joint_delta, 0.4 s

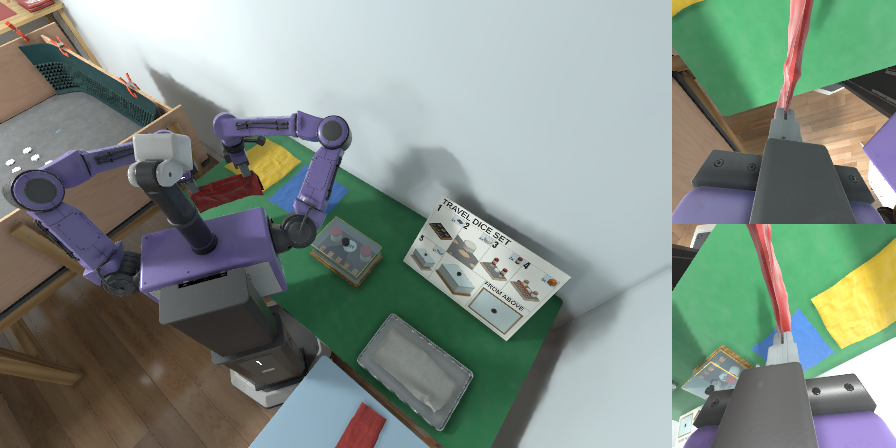R joints 133 40 69 115 -25 -103 5, 402 -114 249, 0 -1 -100, 100 10 0, 2. L joints 163 16 42 115 -4 -76 -12, 382 71 248, -1 0 -100, -99 -10 1, 2. Torso joints 679. Base. Camera -464 -249 1146, 53 -11 -84, -27 -96 -4

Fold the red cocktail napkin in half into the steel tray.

R500500500500500499500498 L500499500500500499501501 B500500473
